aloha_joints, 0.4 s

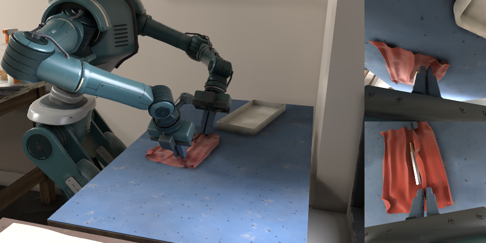R joints 60 88 -87 120 -74 44 -58, 345 -281 27, 15 55 -82, 96 -26 0, 7. L joints 66 17 -85 92 88 -58 -36, 394 -100 27, -15 -57 -81, 97 -24 -1, 4. Torso joints 319. Base. Camera 502 -1341 475, -13 94 -32, 99 15 1
[1.151, 0.299, -1.488, 1.607, 1.528, -1.011, -0.621, 0.03, 1.047, 1.532, -1.519, 2.092, -1.287, 0.766, -1.014, 0.06, 0.319, 0.000, 0.000, 0.000]

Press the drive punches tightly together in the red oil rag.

[1.138, 0.319, -1.501, 1.654, 1.498, -0.997, -0.588, 0.15, 1.025, 1.550, -1.533, 2.125, -1.310, 0.734, -1.006, 0.11, 0.319, 0.000, 0.000, 0.000]
